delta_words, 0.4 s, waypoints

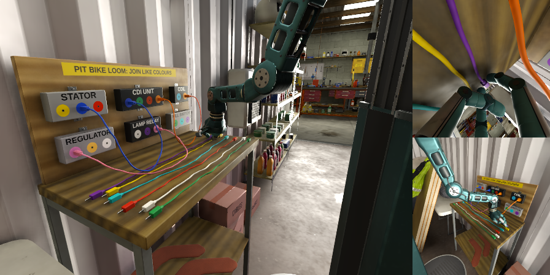R 25 260 949, -11 67 73, -10 -74 66, 31, tips 0 30 107, 18 10 153, -18 11 153. Base. Camera 267, 0 27 96, 100 2 0

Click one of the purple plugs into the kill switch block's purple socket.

R right 0 tipaway 0 close 24t500499500i476486487m520489490 B500500500
